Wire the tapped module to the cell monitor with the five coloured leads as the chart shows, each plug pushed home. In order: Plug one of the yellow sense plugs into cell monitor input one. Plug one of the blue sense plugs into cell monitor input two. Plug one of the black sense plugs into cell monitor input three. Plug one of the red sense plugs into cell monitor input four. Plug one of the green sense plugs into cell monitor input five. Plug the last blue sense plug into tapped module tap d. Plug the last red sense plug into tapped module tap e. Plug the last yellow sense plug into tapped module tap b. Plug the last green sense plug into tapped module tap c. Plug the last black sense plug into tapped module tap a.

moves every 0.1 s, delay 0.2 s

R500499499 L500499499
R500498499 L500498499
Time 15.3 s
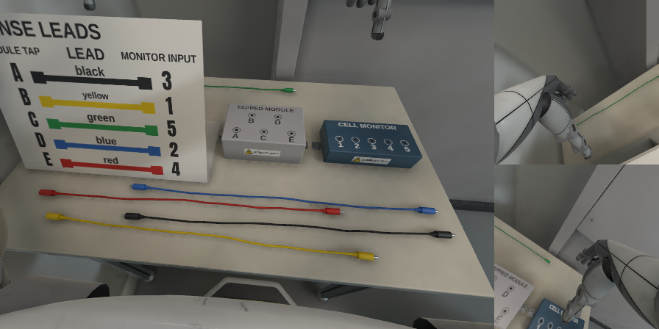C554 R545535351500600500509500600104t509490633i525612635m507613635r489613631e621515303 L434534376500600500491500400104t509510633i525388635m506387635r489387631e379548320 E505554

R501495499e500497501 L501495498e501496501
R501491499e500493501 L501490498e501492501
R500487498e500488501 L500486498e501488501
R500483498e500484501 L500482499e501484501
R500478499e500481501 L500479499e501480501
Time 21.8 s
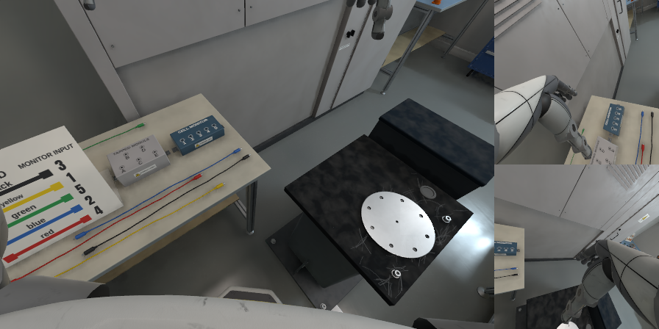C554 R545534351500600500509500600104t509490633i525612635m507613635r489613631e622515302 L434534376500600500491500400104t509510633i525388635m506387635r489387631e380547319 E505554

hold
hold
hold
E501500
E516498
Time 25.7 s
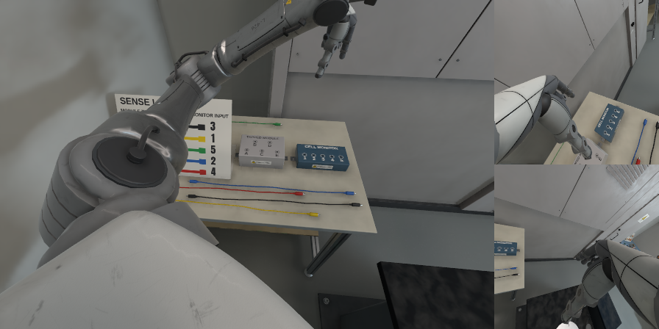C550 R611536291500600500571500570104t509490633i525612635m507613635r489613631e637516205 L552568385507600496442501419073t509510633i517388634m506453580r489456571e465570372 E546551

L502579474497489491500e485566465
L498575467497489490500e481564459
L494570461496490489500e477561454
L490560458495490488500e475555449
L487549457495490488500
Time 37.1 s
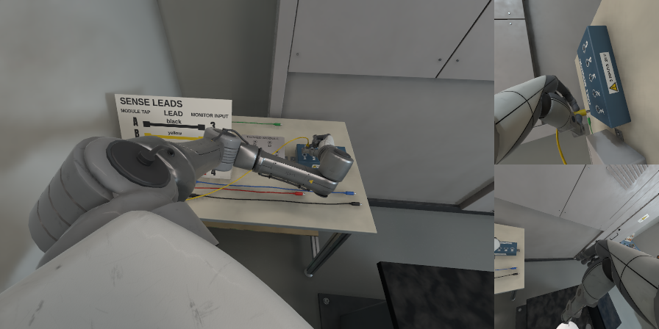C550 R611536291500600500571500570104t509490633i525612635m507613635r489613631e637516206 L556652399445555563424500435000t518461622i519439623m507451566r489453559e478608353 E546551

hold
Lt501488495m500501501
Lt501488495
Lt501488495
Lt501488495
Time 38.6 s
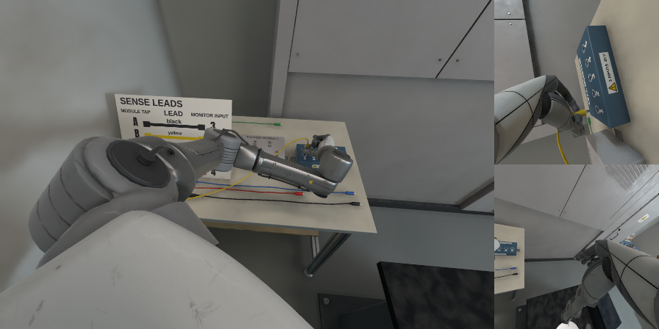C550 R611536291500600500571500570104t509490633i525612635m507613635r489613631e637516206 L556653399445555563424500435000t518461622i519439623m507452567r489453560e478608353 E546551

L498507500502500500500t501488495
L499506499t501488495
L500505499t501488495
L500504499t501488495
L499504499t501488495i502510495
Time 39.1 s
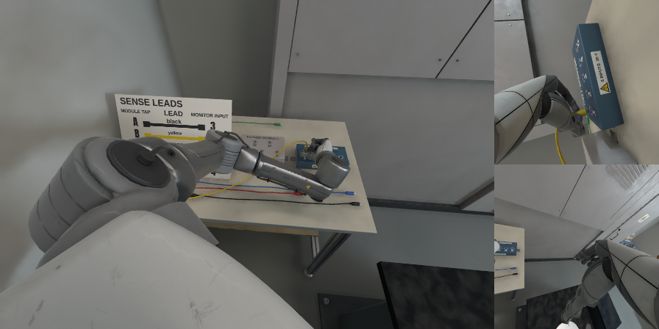C550 R611536291500600500571500570104t509490633i525612635m507613635r489613631e637516206 L556657399445552565425503434000t518461622i519439623m507452567r489453560e479609352 E546551

L499505499t501488495
L499507499t501485494i503513494
L498508500t501483492i503515492
L498509501t502480491i503518490
L497509501t502478490i502520488
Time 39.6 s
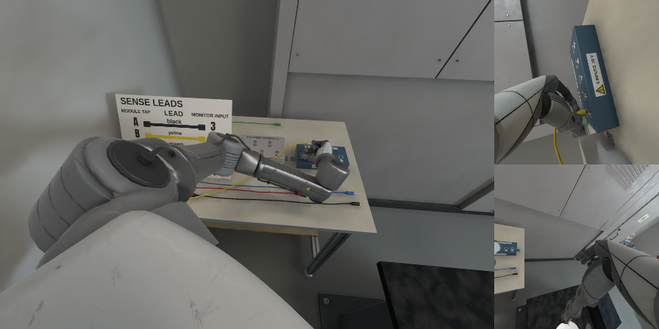C550 R611536292500600500571500570104t509490633i525612635m507613635r489613631e638516206 L556659400445552566425503434000t518461622i521439623m507452567r489453560e480610351 E546551

L497507500t502475488i503522486
L498504500t503474487i505523485
L498501500t503474487
L498499500t503474487
Lt503474487
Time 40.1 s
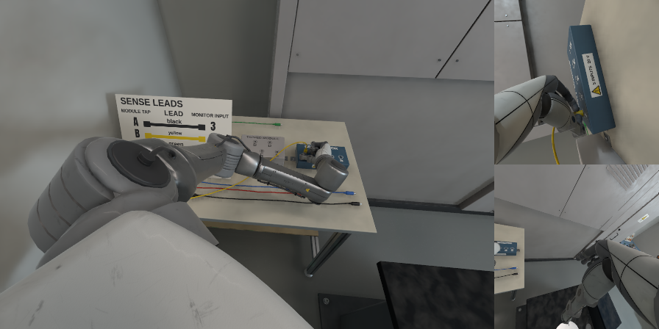C550 R611536292500600500571500570104t509490633i525612635m507613635r489613631e638516206 L556661400445552566424503435000t518461622i519439623m507451567r489453560e480611351 E546551

Lt503474487
Lt503474487
Lt503474487
Lt503474487
L498500500t503474487
L498502500t503474487
L498504500t503474487
L498507500t503474487
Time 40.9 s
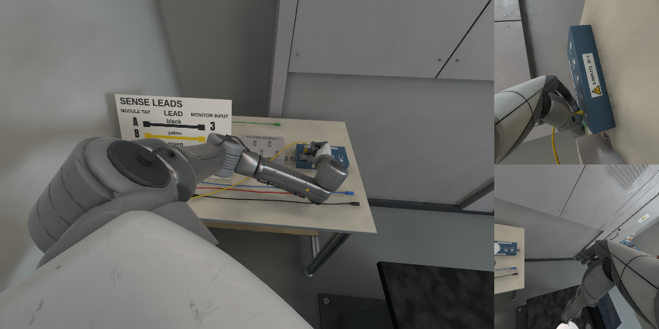C550 R611536291500600500571500570104t509490633i525612635m507613635r489613631e637516206 L556661399445552565424503435000t518461622i519439623m507451567r489453560e479610350 E546551

Lt503474487
L498504501t502474487
L498503501t502474487
L498501500t502474487
Lt502474486
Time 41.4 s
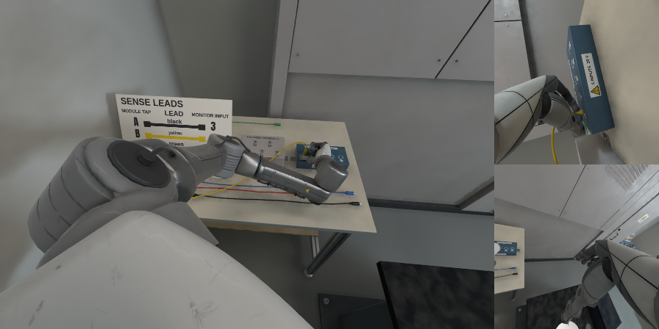C550 R611536292500600500571500570104t509490633i525612635m507613635r489613631e638516207 L556661400445552566424503434000t518461622i519439623m507451567r489453560e480611351 E546551

Lt502474487
Lt502474487
Lt502474487
Lt502479490i504519489
Lt500492497i501508496
Lt500501500i501500500
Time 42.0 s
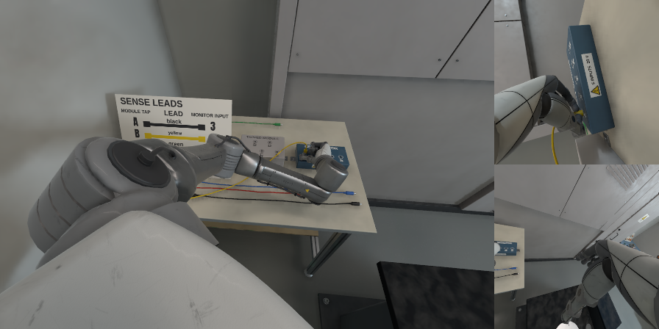C550 R611536292500600500571500570104t509490633i525612635m507613635r489613631e637516206 L556661400445552565424503435000t518461622i519439623m507451567r489453560e479611350 E546551

Li500499500
Lt500501500i500499500
Lt500501500i500499500
Lt500503500i500497500
Lt499507500i499492500m500501503r500501503
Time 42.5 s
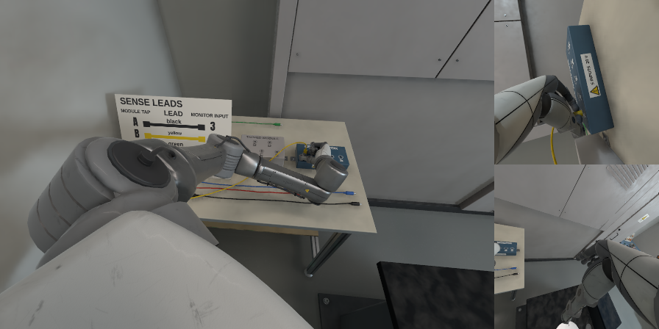C550 R611536292500600500571500570104t509490633i525612635m507613635r489613631e637516206 L556661399445552565424503435001t518462622i519438623m507451567r489453560e479611350 E546551

Lt499508500i498489500m500502507r500503506
Lt499504500i498494500m500502508r500503507
Li500499500m500500507r500502507
Li500501500m500499505r500501505
Lm500499504
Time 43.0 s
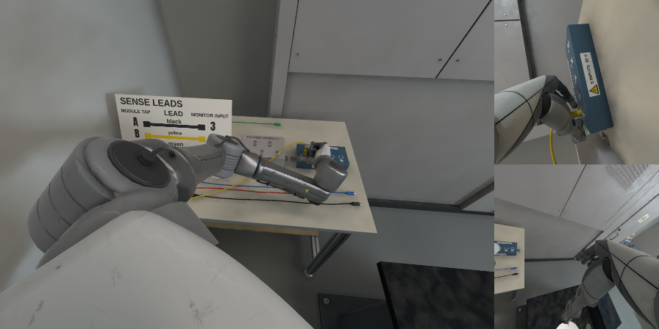C550 R611536291500600500571500570104t509490633i525612635m507613635r489613631e637516206 L555662399445552565424503435013t516470622i518427623m507454574r489456566e479611350 E546551

L500498498
L502496496r500500501
L504494494
L507491491
L509486487
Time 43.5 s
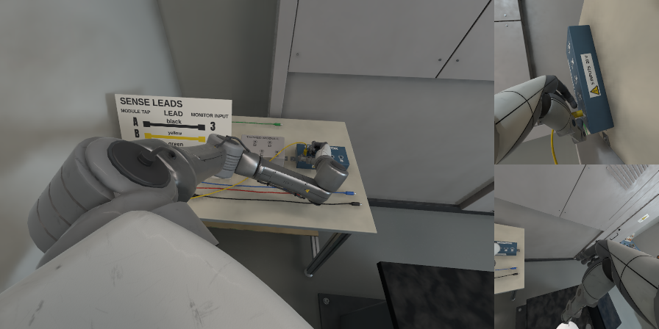C550 R611536291500600500571500570104t509490633i525612635m507613635r489613631e637516206 L556661399445552565424503435013t516470622i518428623m507453580r489457571e480611350 E546551

L511482484500500499500e511496501
L512477483498498496500
L513473483496497492500
L512472482493495487500
L511473482491493483500
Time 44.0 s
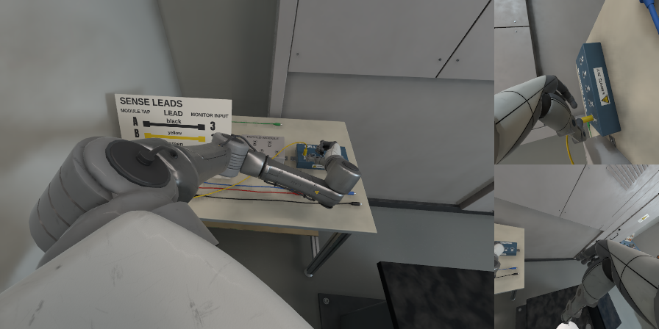C550 R611535291500600500571500570104t509490633i525612635m507613635r489613631e637516206 L562653392446555564425504434013t516470622i518428623m507453580r489457571e483610350 E546551

L510474483490492481500
L510474483489492480500
L510478482489492480500e505505494
L510484481489492480500e504507492
L510492480489491479500
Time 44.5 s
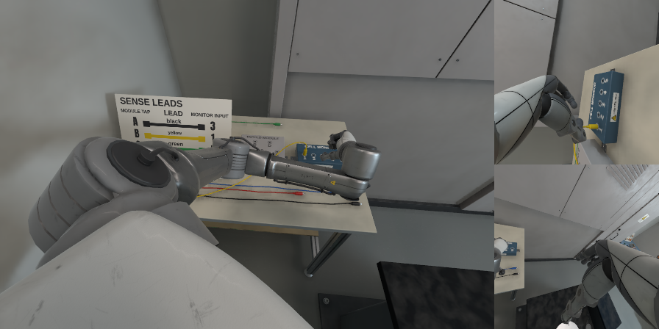C550 R611535291500600500571500570104t509490633i525612635m507613635r489613631e637516206 L569639382462580546437514424013t516470622i518428623m507453580r489457571e485612348 E546551

L510499478489491479500
L509505477490492480500
L509508476490492479500
L509513479489492479500
L507517482489492479500e489520477
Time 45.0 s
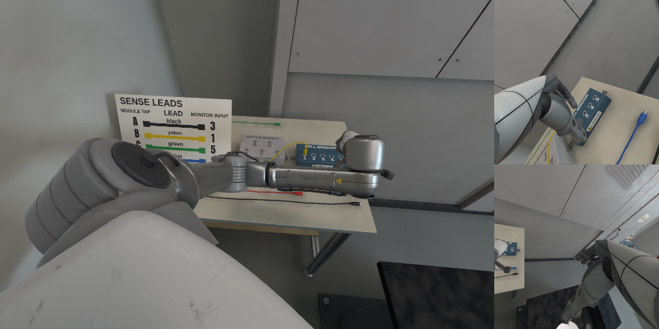C550 R611535291500600500571500570104t509490633i525612635m507613635r489613631e637516206 L576636371489596525455518412013t516470622i518428623m507453580r489457571e485620339 E546551

L505521488489492479500e484519477
L504526493489492478500e481519476
L503530497489492478500
L502532499490492479500
L502531500491494483500
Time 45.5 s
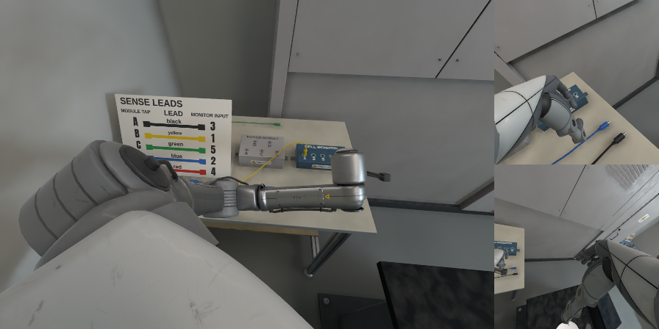C550 R611536292500600500571500570104t509490633i525612635m507613635r489613631e637516206 L583647360530595504478511403013t516470622i518428623m507453580r489457571e478631326 E546551

L501530500493495487500
L501526500496496491500
L501521500499498495500e497503493
L501515499
L500509500500500499500
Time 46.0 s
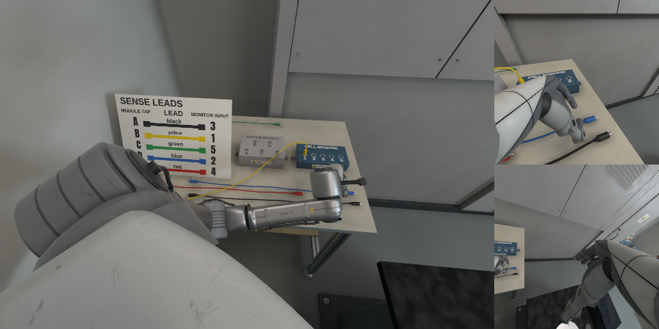C550 R611536292500600500571500570104t509490633i525612635m507613635r489613631e637516206 L585664360555583495491500400013t516470622i518428623m507453580r489457571e471638314 E546551

L500504500
hold
hold
L503500499500504500500
L508502499500508500500
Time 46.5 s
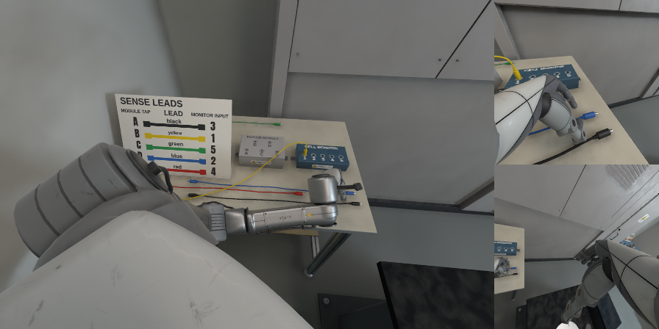C550 R611536292500600500571500570104t509490633i525612635m507613635r489613631e637516206 L586669360557582495491500400013t516470622i518428623m507453580r489457571e470639313 E546551

L512504500500510500500
L513506500500511500500
L509508500500508499500
L503509499
L499507499
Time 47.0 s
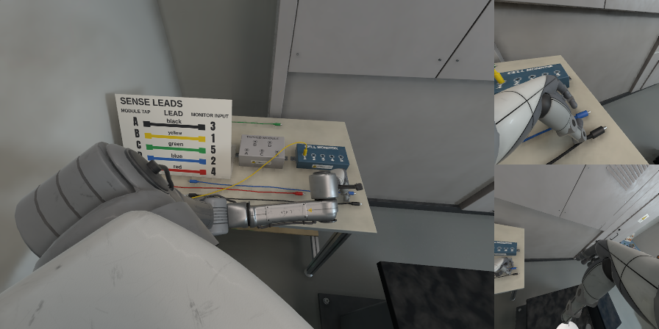C550 R611536292500600500571500570104t509490633i525612635m507613635r489613631e637516206 L591671359555582487477500403013t516470622i518428623m507453580r489457571e472636318 E546551

L499504499
hold
hold
hold
Lt500497500i500503500
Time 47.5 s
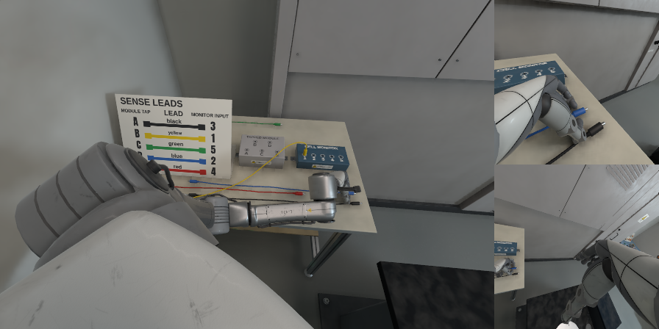C550 R611536292500600500571500570104t509490633i525612635m507613635r489613631e637516206 L593674359556582485474500403013t516470622i518428623m507453580r489457571e472636318 E546551

Lt501496500i501504500
Li501504500
Lt500496500i500504500
L499500500t501496501i500504501
Li500504501
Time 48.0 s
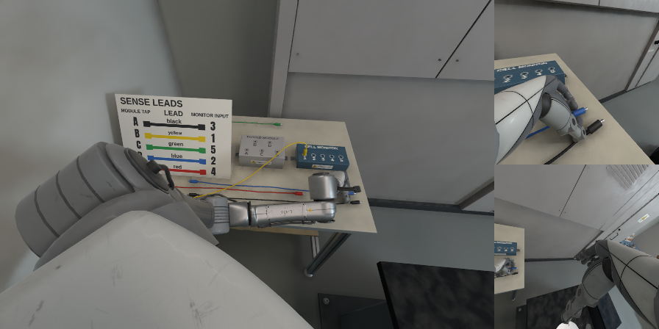C550 R611536292500600500571500570104t509490633i525612635m507613635r489613631e637516206 L593674359556582485474500403008t517466622i519432623m507453580r489457571e472636318 E546551

Lt501496500i501505500
Lt501495500i501506500
Lt501494498i501506497
Lt502483493i503516491m500500497r500500497
Lt503473488i505525484
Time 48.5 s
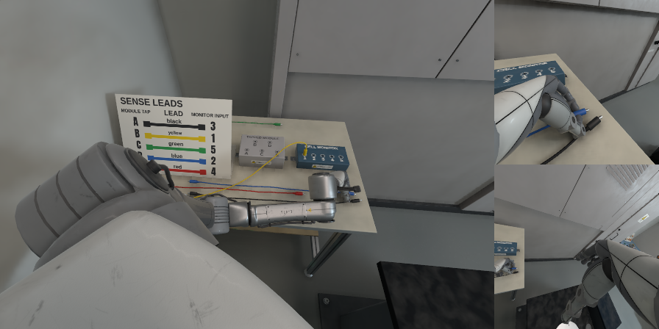C550 R611536292500600500571500570104t509490633i525612635m507613635r489613631e638516206 L593674360556582485474500403001t518462623i519437624m507453580r489457571e472636318 E546551

Lt503474488m500500496r500500497
Lt502479491i502520488m500500497r500500497
Lt502477489i504522486m500500497r500500497
Lt503475488i505524485m500500497r500500497
Lt503473487i505525483m500500497r500499497
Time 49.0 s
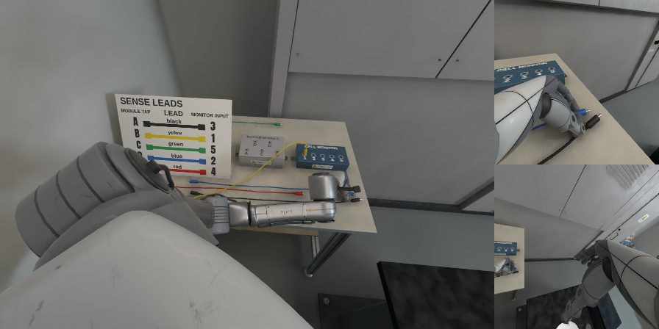C550 R611536292500600500571500570104t509490633i525612635m507613635r489613631e637516206 L593674360556582485474500403000t518460622i520438623m507453575r489457567e472636318 E546551

L499499499t503473487m500500497r500499497
L499498499t503473487m500500497r500499497
L499493499t503476489i505523486m500500497
L499486500501501500500t502482492i504518490m500500497r500499498e501496509
L498478501502501503500t501487495i502513494m500499497r500499498e502493514
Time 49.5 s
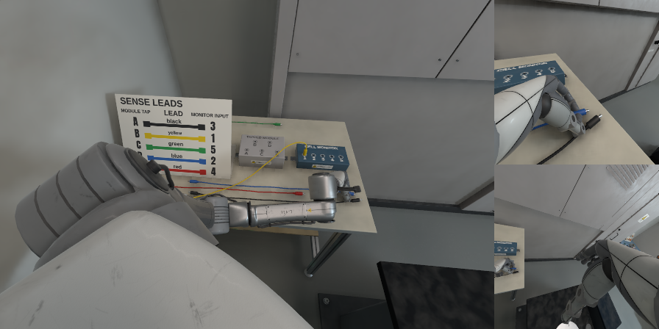C550 R611536292500600500571500570104t509490633i525612635m507613635r489613631e637516206 L592674359556582485474500403000t518460622i519439623m507453571r489456562e472636317 E546551

L497472501503502506500t501487496r500499499e505491516
L497467502506503509500t501485494i503515492m500499500r500499499e508488521
L496463503509505514500t502483493i504518490r500499500
L493463504510506517500t502480491i504520488
L491464505512507519500t503477489i505522486
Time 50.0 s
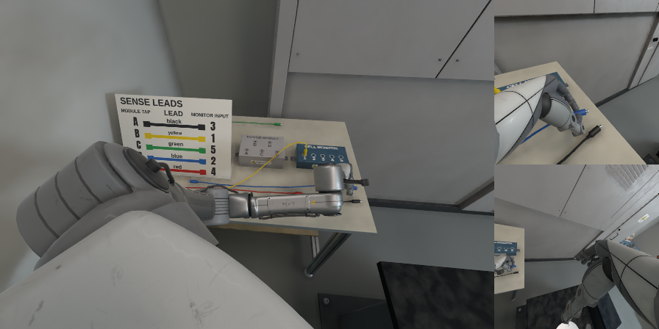C550 R611536292500600500571500570104t509490633i525612635m507613635r489613631e637516206 L591662360549587489472503404000t518460622i519438624m507452567r489454560e473633324 E546551

L487467507513507520500t503475488i506525484
L483469510512507521500t503473486i505526482
L480472512512507521500t503473486i506525483e511474528
L479475514513507521500t503473486e508474527
L480482518513507521500t503473486e507475523
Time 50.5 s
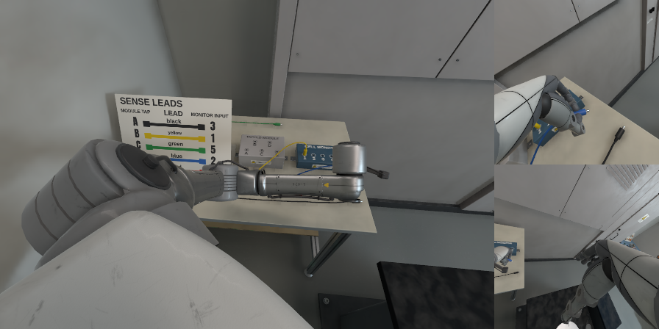C550 R611536292500600500571500570104t509490633i525612635m507613635r489613631e637516206 L584645364515599505458512410000t518460622i519439624m507451567r489453560e479622338 E546551

L481488522512506521500t503473486e506477521
L484495526512506521500t503473486e505478519
L486501529512507520500t503476488i505523486
L488505531513507520500t502478490i504521488
L488507531513506520500t502481492i504518490
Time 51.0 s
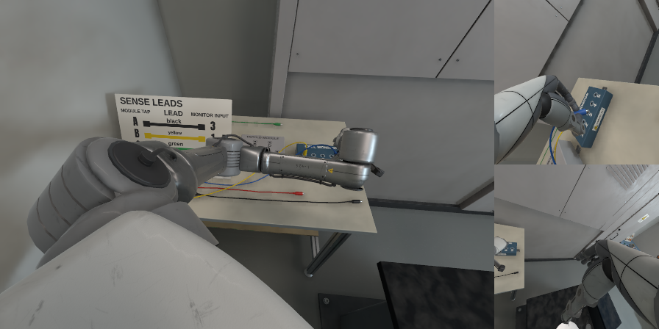C550 R611536291500600500571500570104t509490633i525612635m507613635r489613631e637516206 L573637375483595527444513418000t518460622i519439624m507451567r489453560e481610351 E546551

L489510529512506520500t502484493i503515492
L491515526512507519500t502481491i503518490
L495520520511506516500t503478490i503520488
L498523513509505513500t503476488i500522486
L499522507506504510500t504473486i503525483e510501496
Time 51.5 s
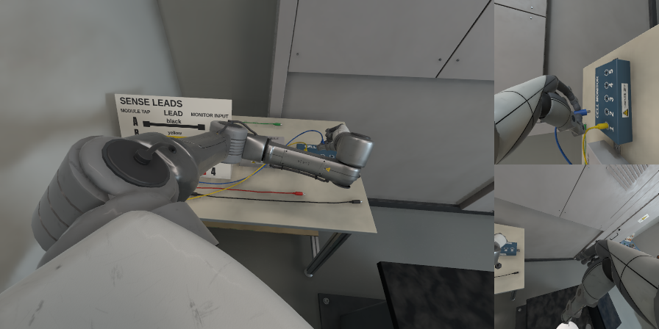C550 R611536291500600500571500570104t509490633i525612635m507613635r489613631e637516206 L565642394452570553429505430000t518460622i523439624m507451567r489453560e483602355 E546551

L499519503504503505500t504473485e508502496
L500513500502501502500t504473485
L499507499t504476487i505522486
L499503499t503481491i504517490m500500499r500499499
Lt502487494i502511494
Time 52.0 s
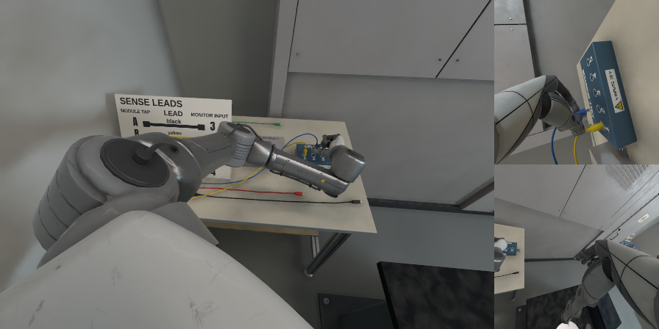C550 R611536291500600500571500570104t509490633i525612635m507613635r489613631e637516206 L565652399445555563425500434000t518460622i519439624m507451567r489453560e487604353 E546551

L499499499500501499500
Lt502487494r500501501
Lm500500501
hold
L499501499500500501500
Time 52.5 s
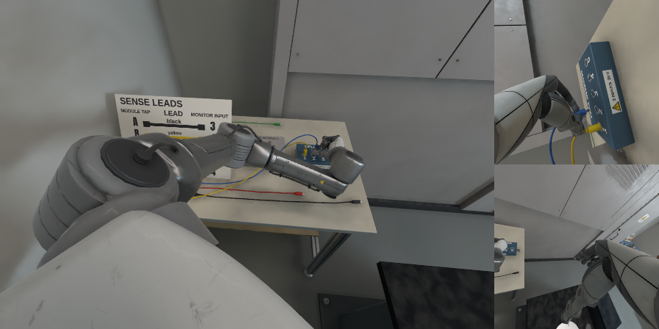C550 R611536291500600500571500570104t509490633i525612635m507613635r489613631e637516206 L565653399446555564424501435000t518460622i519439624m507451567r489453559e487604353 E546551

L499504499501500503500
L499505499501500504500
L499506499501500503500
L499506499
L499505499
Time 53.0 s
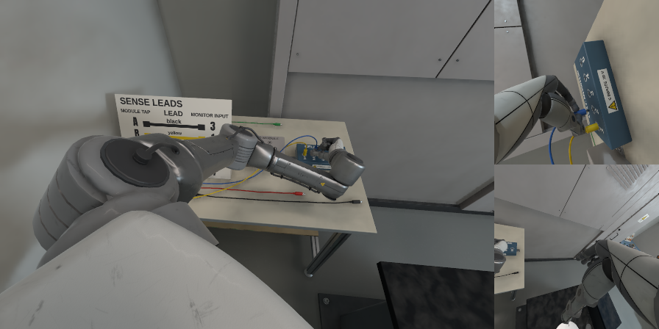C550 R611536291500600500571500570104t509490633i525612635m507613635r489613631e637516206 L565655399443552564424498435000t518460622i519439623m507451567r489453560e488605352 E546551

L499505499
L499505499
L499506499t502486494i502511495
L499508500t503483493i503514493
L498509500t503480491i503517491
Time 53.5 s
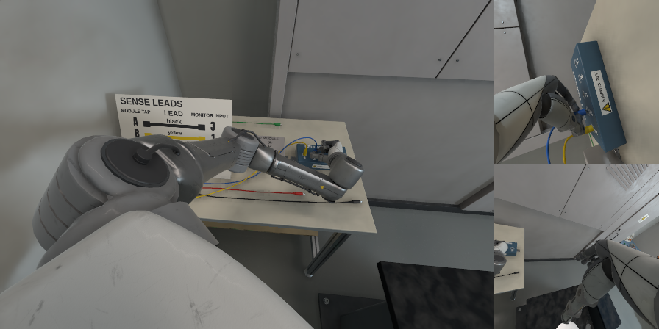C550 R611536291500600500571500570104t509490633i525612635m507613635r489613631e637516206 L565658399443551564424498435000t518460622i519439623m507451567r489453560e490606351 E546551

L497510500t503477489i503519489
L497509500t504475487i503522486
Lt504473486i502524484
L497503500t505472485
L498500500t504472485
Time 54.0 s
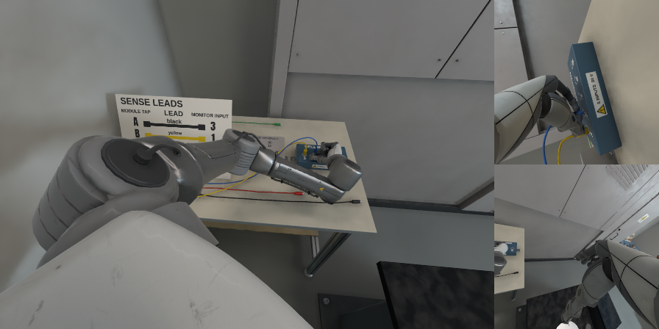C550 R611536292500600500571500570104t509490633i525612635m507613635r489613631e638516206 L565661399443551564424498435000t518460622i519439624m507451567r489453560e490607351 E546551

L498499500t504472485
Lt505472485
Lt505472485
hold
Lt504475487i504522486
Lt502488495i502511495
Lt500501500i500501500
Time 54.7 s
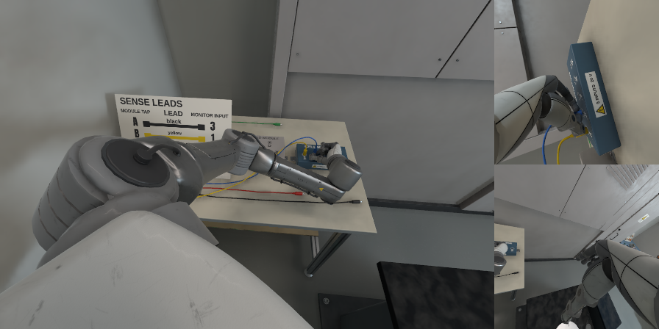C550 R611536291500600500571500570104t509490633i525612635m507613635r489613631e637516206 L565661398443552564424498435000t518460622i519439624m507451567r489453560e490607350 E546551

Li500499500
Lt500501500
Lt500501500i500498500
Lt500502500i500498500
Lt499505500i499495500m500501502r500501502
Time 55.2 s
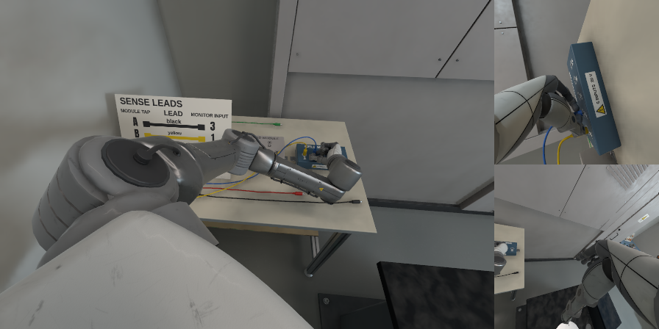C550 R611536291500600500571500570104t509490633i525612635m507613635r489613631e637516206 L565661398443552564424498435001t518461622i520437624m507451567r489453560e490607350 E546551

Li498495500m500501506r500502505
Li499497500m500501506r500503507
Lm500500507r500502507
L499496499i500501500m500500506r500501505
L499493500m500500505r500500503
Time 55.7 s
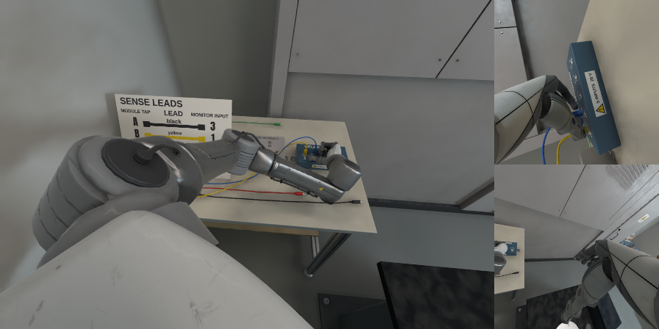C550 R611536291500600500571500570104t509490633i525612635m507613635r489613631e637516206 L565661399443551564424498435008t517466622i518432624m507453574r489456566e490607350 E546551

L498489501501499500500r500500502
L498486501501499499500
L498487500
L498490500m499500501e502494504
L499494500501499500500
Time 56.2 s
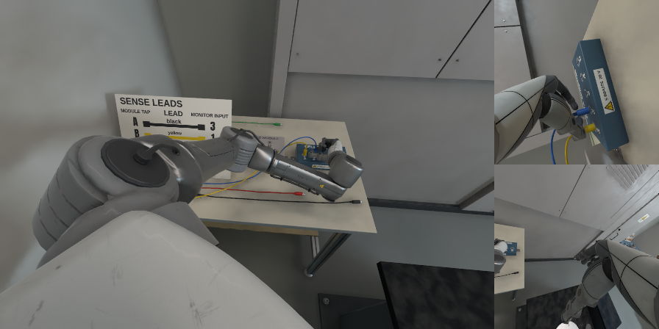C550 R611536291500600500571500570104t509490633i525612635m507613635r489613631e637516206 L564656399443551564425499434008t517467622i518432624m507453579r489457571e489606351 E546551

hold
L499499499500500500500
L499498499
Lt500499500i500501500
L499499500t501495500i501504500
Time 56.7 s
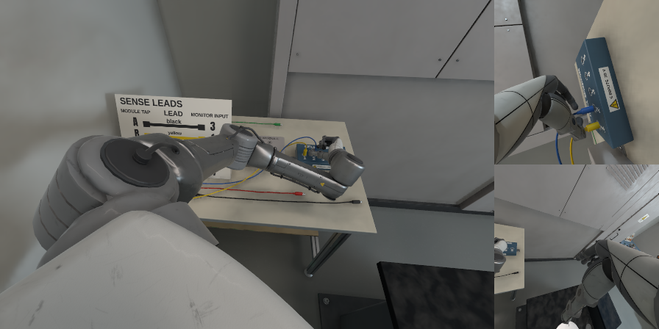C550 R611536291500600500571500570104t509490633i525612635m507613635r489613631e637516206 L564654399443551564425499434008t517467622i518432624m506453580r489457571e488604352 E546551

Li501505500
Lt501495500i500505500
Lt501495500i500505500
Lt501495500i500505500
Lt501495500i501506500
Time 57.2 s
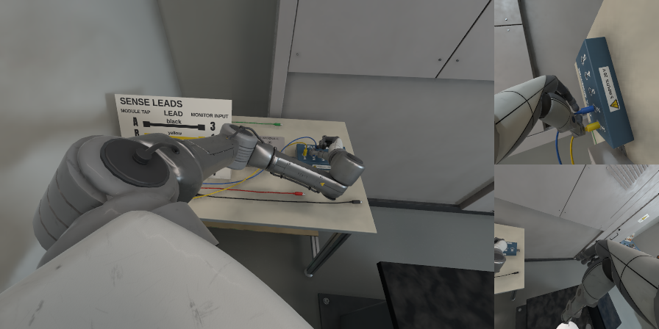C550 R611536291500600500571500570104t509490633i525612635m507613635r489613631e637516206 L564654399443551564425499434000t518461623i519437624m506453580r489457571e489604353 E546551

Lt500497499i500503498
Lt502486494i503514492m500500498r500499498
Lt503476488i505523485m500500496r500500497
Lt504472485i505527481r500500497
L499500499t503473485m501500497r500500497
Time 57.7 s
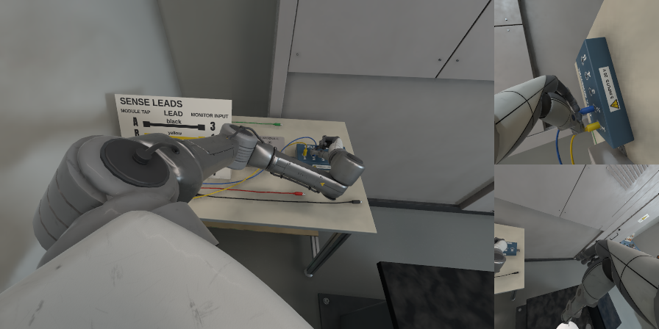C550 R611536291500600500571500570104t509490633i525612635m507613635r489613631e637516206 L564654399443551564425499434000t518457622i521441624m506453579r489456570e489604353 E546551

L499501500t503473486i505525483m501500497r500500497
L499503500t503473485m500500497r500500497
L498506500t503472485m500500497r500499497
L498508499t503472485m500500497r500499497
L498509499t503472485m500500497r500499497
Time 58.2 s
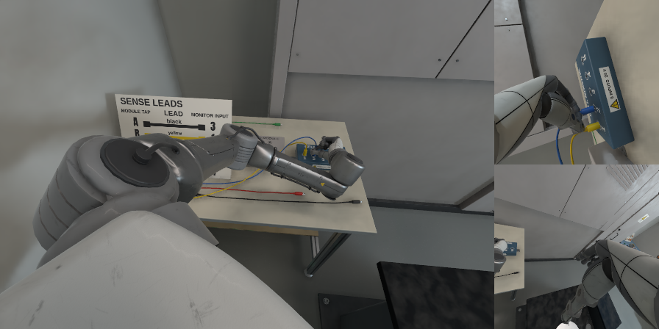C550 R611536291500600500571500570104t509490633i525612635m507613635r489613631e638516206 L564654400443551564425500434000t518456622i520443623m507453573r489456565e489604353 E546551

Lt504472485m500500497
L498506500t504472485m500499497r500499498
L498505500t504472485
L498503500t504472485m500499499r500498499
Lt504472485
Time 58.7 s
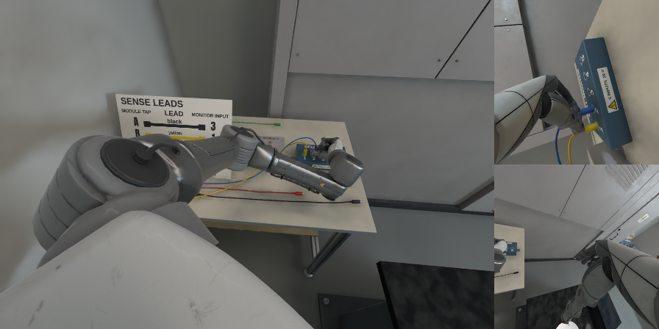C550 R612536292500600500571500570104t509490633i525612635m507613635r489613631e638516207 L564655400443551564425500434000t518457622i520442623m507452568r489455561e489605353 E546551

L498503500t504472485
Lt504472485
Lt504472485
Lt503473486
Lt502478488i504520486m500500502r500501501
Lt500494495i501505495r500502505
Lt498509500i498490500m500501506r500503509
Lt498513500i498486501m499501510r500501507
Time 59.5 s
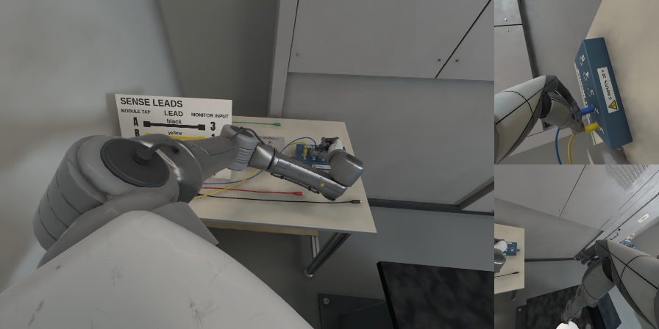C550 R611536292500600500571500570104t509490633i525612635m507613635r489613631e637516206 L564655400443551564425500434000t518457622i520442623m507452568r489453560e489605352 E546551

Lt498514501i498486502r500501506
Lt499507501i499494501m500500505
Lt500502500i500499500m500500502
Lt500499500i500501500
hold
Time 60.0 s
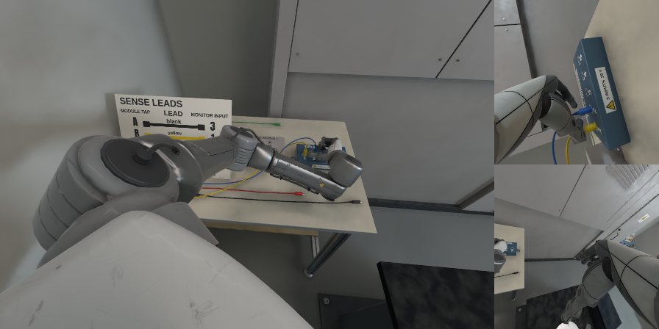C550 R611536291500600500571500570104t509490633i525612635m507613635r489613631e637516205 L564656399443551564425499434015t516471622i518427624m507453579r489456571e489605352 E546551

hold
L500498498
L502497497
L504494494
L507491490
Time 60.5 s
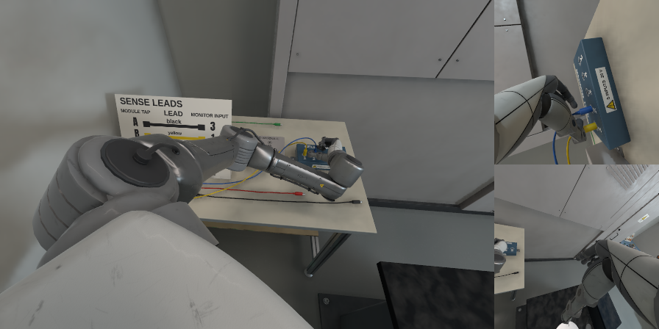C550 R611536291500600500571500570104t509490633i525612635m507613635r489613631e637516206 L564656399443551564425499434013t516470622i518428624m507453580r489457571e489605352 E546551

L510486487500500499500
L512481485500499499500
L513478482498498496500
L513476479496497492500e511496499
L512475478494494487500
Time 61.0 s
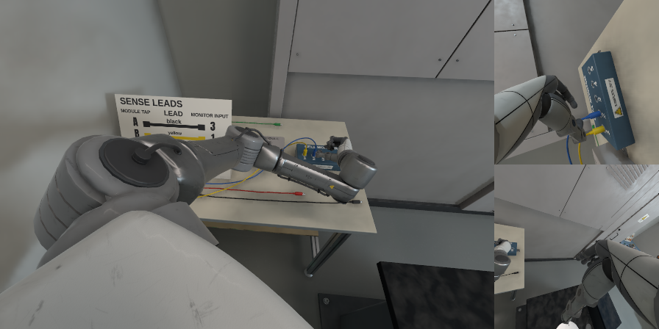C550 R611536291500600500571500570104t509490633i525612635m507613635r489613631e637516206 L570649393443553564425500433013t516470622i518428624m507453580r489457571e492604351 E546551

L511476477492492483500
L509478476490492481500
L508481476490491479500
L507486475490491479500
L506491474490491479500e499513489
